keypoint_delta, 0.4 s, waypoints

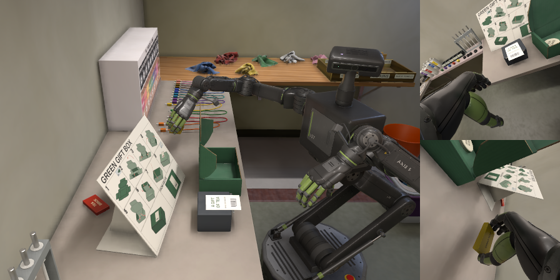R -137 697 1369, -52 85 10, -18 1 -98, 65, tips 15 5 124, 21 85 125, 4 86 125, -12 80 122, -28 90 109. L 318 625 798, -4 100 6, 95 2 30, 84, tips 15 3 125, 21 -96 126, 4 -96 125, -13 -96 122, -27 -94 108. Base. Camera 804, 1 49 87, 100 -2 0

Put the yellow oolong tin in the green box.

R624490468547500526495499580t500516500i500487499m500497499r500500500l500500500 L501500500504499502496499499t500501500m500500500r500500500l499497499 B500500500
